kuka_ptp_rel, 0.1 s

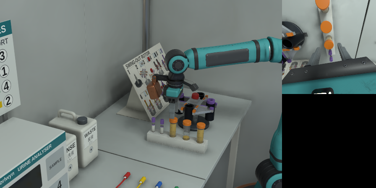R joints -38 -11 107 0 83 23, 442 299 991, 0 0 -100, -26 97 0, 55. Camera -252 1646 1730, 49 -77 -40, -84 -54 1

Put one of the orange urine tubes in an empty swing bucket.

PTP_REL {A1 -0.02, A2 0.05, A3 0.66, A4 0.00, A5 -0.71, A6 0.03}
